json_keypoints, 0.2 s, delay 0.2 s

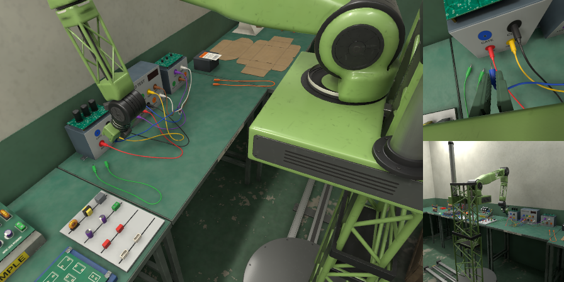R 792 71 100, 58 -2 -81, -3 -100 0, 12. Base. Camera 38 598 790, 39 -65 -65, -88 -47 -5
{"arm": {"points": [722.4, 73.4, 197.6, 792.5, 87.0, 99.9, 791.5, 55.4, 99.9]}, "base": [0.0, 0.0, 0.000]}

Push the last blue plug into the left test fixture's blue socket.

{"arm": {"points": [768.9, 68.2, 198.8, 838.5, 77.5, 100.9, 838.3, 57.5, 101.0]}}
